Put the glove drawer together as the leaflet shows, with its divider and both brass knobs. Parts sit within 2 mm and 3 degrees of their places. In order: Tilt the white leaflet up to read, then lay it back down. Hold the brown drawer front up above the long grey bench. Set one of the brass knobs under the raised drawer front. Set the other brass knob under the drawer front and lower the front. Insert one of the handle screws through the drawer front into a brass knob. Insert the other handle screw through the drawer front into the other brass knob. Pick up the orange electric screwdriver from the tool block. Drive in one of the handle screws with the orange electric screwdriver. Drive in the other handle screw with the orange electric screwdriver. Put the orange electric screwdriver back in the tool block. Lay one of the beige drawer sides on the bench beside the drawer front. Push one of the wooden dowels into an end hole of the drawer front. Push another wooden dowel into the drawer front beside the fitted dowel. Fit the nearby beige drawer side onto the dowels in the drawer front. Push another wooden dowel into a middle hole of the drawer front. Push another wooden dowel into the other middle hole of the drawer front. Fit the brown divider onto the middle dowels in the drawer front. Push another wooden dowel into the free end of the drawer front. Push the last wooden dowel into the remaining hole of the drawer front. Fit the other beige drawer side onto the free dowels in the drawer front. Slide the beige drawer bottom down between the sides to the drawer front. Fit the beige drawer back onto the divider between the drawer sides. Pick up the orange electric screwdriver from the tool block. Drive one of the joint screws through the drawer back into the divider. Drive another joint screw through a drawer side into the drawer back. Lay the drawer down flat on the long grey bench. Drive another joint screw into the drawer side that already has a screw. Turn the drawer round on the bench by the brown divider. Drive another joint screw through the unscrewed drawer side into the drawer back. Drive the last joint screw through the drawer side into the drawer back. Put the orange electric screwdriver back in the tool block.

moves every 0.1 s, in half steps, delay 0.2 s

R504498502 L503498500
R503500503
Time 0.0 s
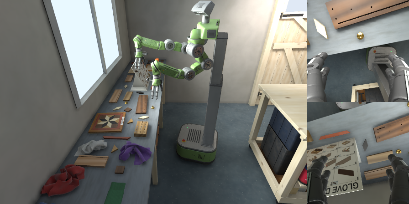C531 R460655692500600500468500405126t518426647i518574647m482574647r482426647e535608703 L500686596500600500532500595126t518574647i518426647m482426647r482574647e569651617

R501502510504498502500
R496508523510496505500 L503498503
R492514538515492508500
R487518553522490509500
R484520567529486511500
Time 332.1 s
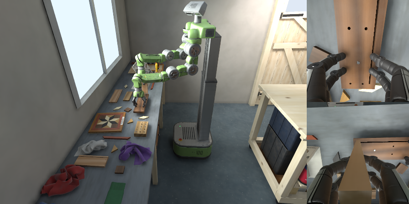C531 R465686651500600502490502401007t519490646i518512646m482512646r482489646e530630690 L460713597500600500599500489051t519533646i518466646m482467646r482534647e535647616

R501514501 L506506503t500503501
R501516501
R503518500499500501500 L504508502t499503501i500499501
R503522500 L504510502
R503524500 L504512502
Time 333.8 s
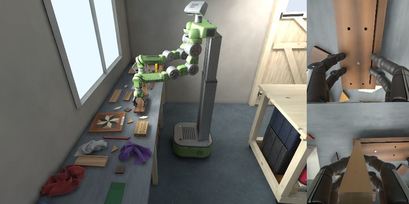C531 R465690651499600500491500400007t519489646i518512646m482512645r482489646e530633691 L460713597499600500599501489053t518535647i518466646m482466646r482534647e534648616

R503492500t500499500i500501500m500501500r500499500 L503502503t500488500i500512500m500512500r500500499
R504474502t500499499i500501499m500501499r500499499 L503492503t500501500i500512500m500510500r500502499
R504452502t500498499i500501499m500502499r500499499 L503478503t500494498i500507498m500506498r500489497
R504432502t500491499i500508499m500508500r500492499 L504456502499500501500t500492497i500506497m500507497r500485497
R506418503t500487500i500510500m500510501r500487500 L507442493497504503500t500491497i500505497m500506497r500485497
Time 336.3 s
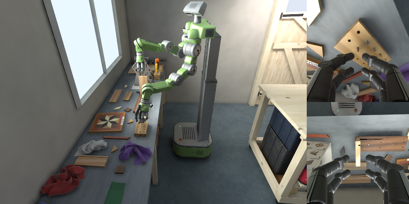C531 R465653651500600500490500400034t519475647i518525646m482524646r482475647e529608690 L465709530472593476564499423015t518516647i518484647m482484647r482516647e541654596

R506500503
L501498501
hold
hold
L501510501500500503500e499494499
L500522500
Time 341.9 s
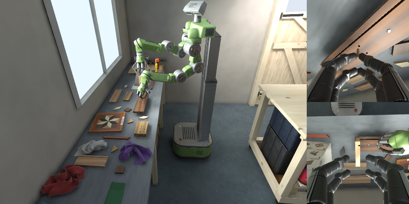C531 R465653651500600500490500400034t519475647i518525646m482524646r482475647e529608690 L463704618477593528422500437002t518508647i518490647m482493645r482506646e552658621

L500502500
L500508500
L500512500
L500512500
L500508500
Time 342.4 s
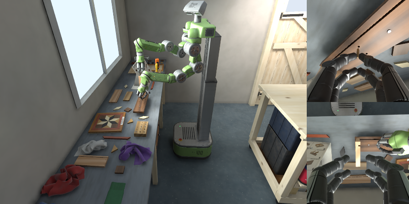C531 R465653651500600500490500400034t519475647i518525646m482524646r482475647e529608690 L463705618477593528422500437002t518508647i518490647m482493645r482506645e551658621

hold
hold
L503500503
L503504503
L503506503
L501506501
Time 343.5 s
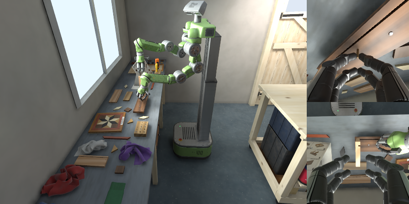C531 R465653651500600500490500400034t519475647i518525646m482524646r482475647e529608690 L463708618477593528422500437002t518508647i518490647m482493645r482506645e551659621

hold
L501504501
hold
hold
hold
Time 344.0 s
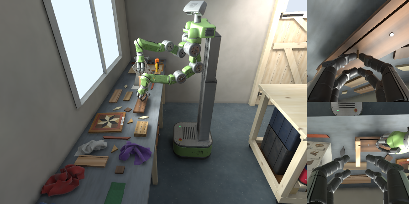C531 R465653651500600500490500400034t519475647i518525646m482524646r482475647e529608690 L463709618477593528422500437002t518508647i518490647m482493645r482506645e551659621

Lt500499500i500502500m500501500r500499500
Lt500501500i500499500m500499500r500501500
Lt500501500i500499500r500502500
Lt500502500i500498500m500498500r500502500
Lt500503500i500497500m500497500r500503500
Lt500506500i500495500m500494500r500506500
Lm500494501r500506501
Lm500495501r500505501
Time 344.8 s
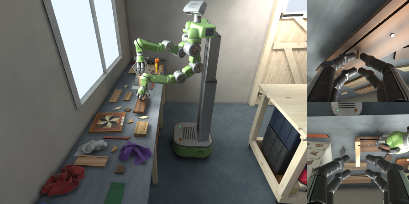C531 R465653651500600500490500400034t519475647i518525646m482524646r482475647e529608690 L463710618477593528422500437008t518512647i518487647m482490646r482509646e551660621

hold
Lr500502500
Li500500499m500499500
L501494501
L503472500
L502452493500496500500
L498450463502486496500
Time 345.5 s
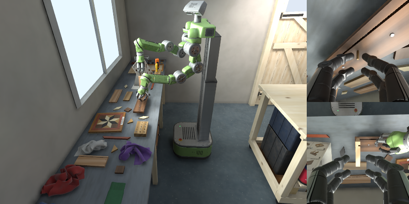C531 R465653651500600500490500400034t519475647i518525646m482524646r482475647e529608690 L463709618477593528422500437016t518516647i518484646m482485647r482516646e551659621

L495462433503474492500
L495468401502464490500
L498472384500456492500
L502476377497448494500
L510484376496444496500
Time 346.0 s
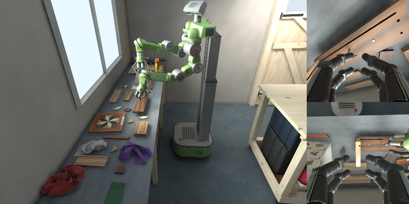C531 R465653651500600500490500400034t519475647i518525646m482524646r482475647e529608690 L462699605477594526434504425016t518516647i518484646m482484646r482516646e547654616

L514492377494442500500
L515498379493442504500
L518504379493442504500
L519510378493440504500
L519516378494440503500
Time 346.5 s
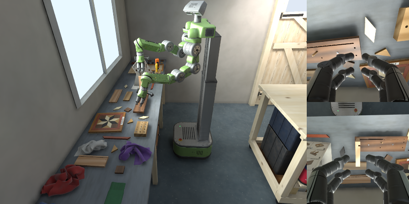C531 R465653651500600500490500400034t519475647i518525646m482524646r482475647e530608690 L463696572470595511477504403016t518516647i518484646m482484646r482516646e546651607

L519520378496442501500
L518526379496442501500
L518530382497442503500
L518532390496448504500
L516530403494454503500
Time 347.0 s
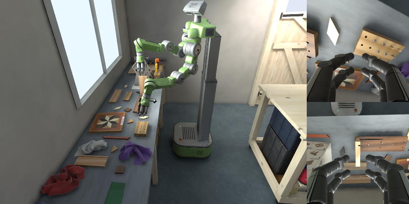C531 R465653651500600500490500400034t519475647i518525646m482524646r482475647e530608690 L467701539468594491529501404016t518516647i518484646m482484646r482516646e544651597

L514524427494462503500
L510516449494472503500
L506510475
hold
L501498501
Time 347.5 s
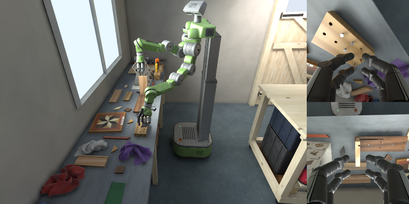C531 R465653651500600500490500400034t519475647i518525646m482524646r482475647e530608691 L471708515472593478562500422016t518516647i518484646m482484646r482516646e540649587

L500496503499500501500
L501500501
L501510501
L500522500
L499526501500498503500
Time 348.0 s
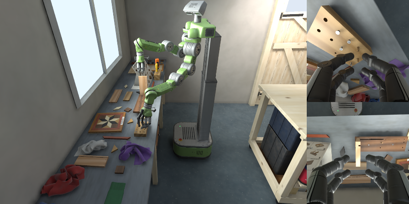C531 R465653651500600500490500400034t519475647i518525646m482524646r482475647e530608690 L471709514472593476564500423016t518516647i518484646m482484646r482516646e540649587

L500522503
L503512503500500500500
hold
hold
Lt501500500
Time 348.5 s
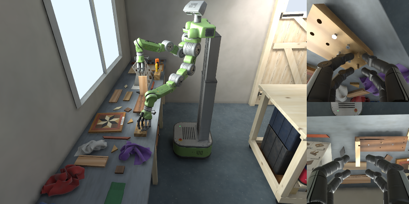C531 R465653651500600500490500400034t519475647i518525646m482524646r482475647e530608690 L470714514471593476564500423016t518516647i518484646m482484646r482516646e540651587

Lt501497500i500502500m500503500r500498500
Lt500494500i500504500m500505500r500495500
hold
Lt500494500i500504500m500505500r500495500
Lt500494500i500504500m500505500r500495500
Lt500494500i500504500m500505500r500495500
Lt500499499i500499500m500505500r500495500
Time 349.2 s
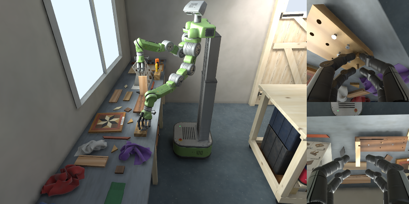C531 R465653651500600500490500400034t519475647i518525646m482524646r482475647e530608690 L470714514471593476564500423006t518510647i518488646m482489647r482511646e540651587

Lt500497498i500503499m500502499r500498499
Lt500494497i500509497m500506497r500494497
Li500509497
L503496503
L503490503
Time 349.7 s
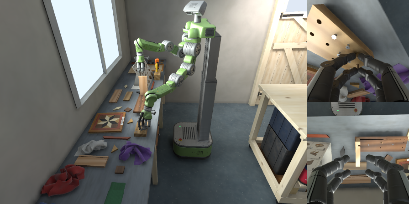C531 R465653651500600500490500400034t519475647i518525646m482524646r482475647e529608690 L470714514471593476564500423002t518507647i518489647m482494646r482507646e540651587

L501482501
L501470501
L503464503
L503460503
L503460503
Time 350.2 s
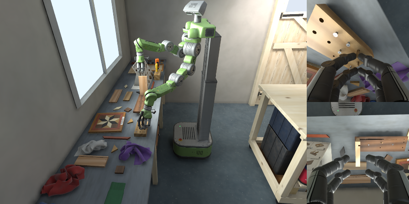C531 R465653651500600500490500400034t519475647i518525646m482524646r482475647e530608690 L470711514471593476564500423001t518507647i518489647m482494646r482506646e540650587

L501462507500502500500
L498466518500508500500
L494468544500520500500
L491470572501530499500
L488470602501542499500
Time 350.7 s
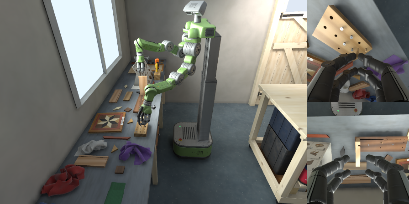C531 R465653651500600500490500400034t519475647i518525646m482524646r482475647e530608690 L470702516471593477562500422001t518507647i518489647m482494646r482506646e541648588

L484470620500552500500
L483476631499558499500
L482484635500560497500
L482490635501562499500
L482494635503560500500
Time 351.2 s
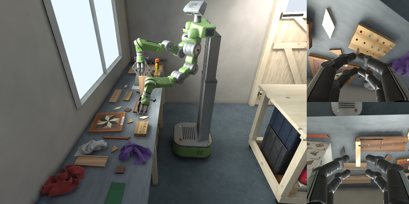C531 R465653651500600500490500400034t519475647i518525646m482524646r482475647e529608690 L466695541465593488528499404001t518507647i518489647m482494646r482506646e545650599

L482496635503560500500
L482498638501560499500
L482500638501560499500
L482504638503562500500
L480510637503562500500
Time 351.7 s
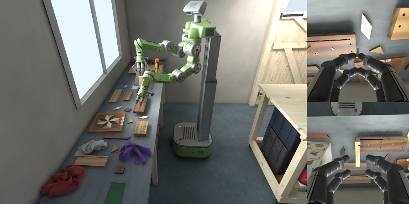C531 R465653651500600500490500400034t519475647i518525646m482524646r482475647e529608690 L461694576465593507476499403001t518507647i518489647m482494646r482506646e548652611

L480516631503558500500
L484522617503552500500
L487526597503542500500
L494532563501528501500
L499534534501514501500
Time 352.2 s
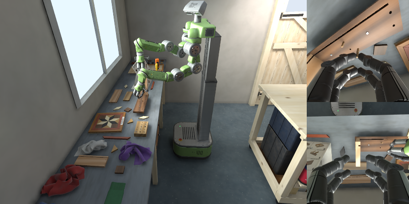C531 R465653651500600500490500400034t519475647i518525646m482524646r482475647e529608690 L456697610474593525431500428001t518507647i518489647m482494646r482506646e545653618

L502524511
L501506504
L501498501
hold
hold
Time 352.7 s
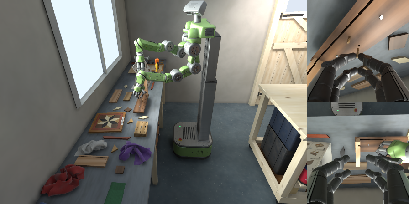C531 R465653651500600500490500400034t519475647i518525646m482524646r482475647e530608690 L455704619477593529422500437001t518507647i518489647m482494646r482506646e544655620

L500504500501500499500
L499510499503500497500
L499512499504500496500
L499512499503500494500
L499506499
hold
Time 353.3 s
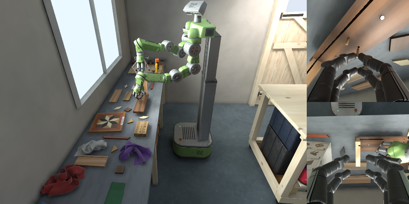C531 R465653651500600500490500400034t519475647i518525646m482524646r482475647e530608690 L454706619479593531422503437001t518507647i518489647m482494646r482506646e542655619

hold
hold
Li499508496
hold
L503500503
L503502503
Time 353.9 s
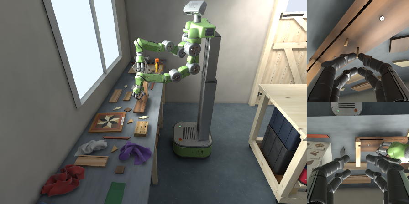C531 R465653651500600500490500400034t519475647i518525646m482524646r482475647e530608690 L454707619480593531422504437001t518507647i518489646m482494646r482506646e541655618

L503504503
L504504502
L503502500
hold
L501500501
